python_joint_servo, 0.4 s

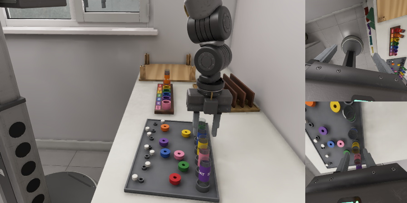R joints 37 97 -118 82 -9 14 56, 73 -745 120, 0 0 -100, 47 -88 0, 41. L joints 133 -8 -134 106 -32 29 -158, 457 10 418, 0 0 -100, 0 -100 0, 110. Torso joints 908. Camera -478 -911 473, 77 47 -42, 52 -85 0
right.servo_j([0.644, 1.693, -2.064, 1.428, -0.161, 0.240, 0.985])
right.gripper.move(0.041)
left.servo_j([2.319, -0.137, -2.330, 1.857, -0.564, 0.506, -2.749])
left.gripper.move(0.110)
torso.move(0.908)

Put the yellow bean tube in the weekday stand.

right.servo_j([0.640, 1.672, -2.078, 1.412, -0.141, 0.237, 0.999])
left.servo_j([2.318, -0.138, -2.331, 1.855, -0.564, 0.507, -2.750])
